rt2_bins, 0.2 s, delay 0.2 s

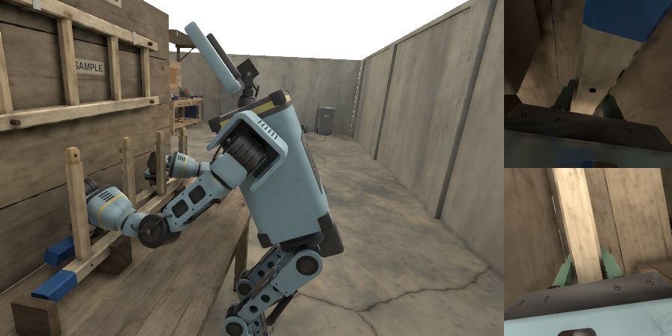R 633 -313 74, 21 -44 -88, -97 0 -23, 45. L 632 168 76, 21 -38 -90, 97 0 23, 45. Base. Camera -83 1005 620, 16 -95 -27, -98 -18 6

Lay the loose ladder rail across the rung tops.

0 129 128 157 129 98 129 174 129 128 158 129 98 127 174 128 128 128
